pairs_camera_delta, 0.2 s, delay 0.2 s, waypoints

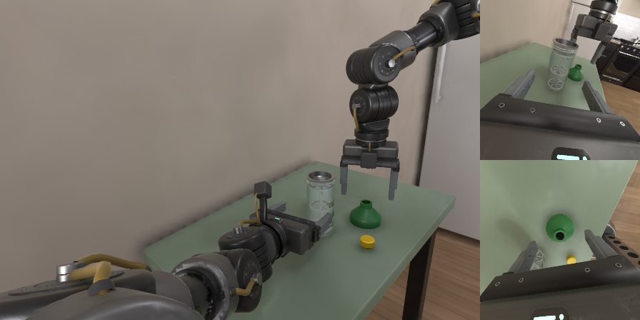R 301 74 718, 9 93 36, 91 7 -42, 92. L 132 110 628, 59 -18 78, 80 14 -58, 92. Camera 432, -9 -93 -36

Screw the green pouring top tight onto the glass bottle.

R: position x=+0 y=+1 z=+0 rotation rx=+0.0 ry=+0.1 rz=+0.1 | L: position x=+20 y=+2 z=+27 rotation rx=-0.3 ry=-0.7 rz=+0.2
